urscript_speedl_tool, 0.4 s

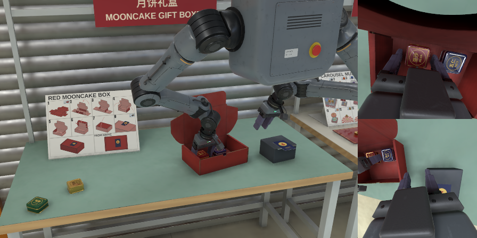R 362 626 1458, -32 91 27, 85 15 51, 41. L 95 750 1417, -15 94 30, 89 0 45, 76. Base. Camera 775, 0 37 93, 100 1 0

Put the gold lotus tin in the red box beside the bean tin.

speedl(in_tool([0.000, 0.000, 0.000, 0.00, 0.00, 0.00]), a=5) # right
rq_move(145) # right
speedl(in_tool([0.053, -0.044, -0.192, 0.00, 0.00, 0.00]), a=5) # left
rq_move(48) # left
set_base([0.000, 0.000, 0.000])
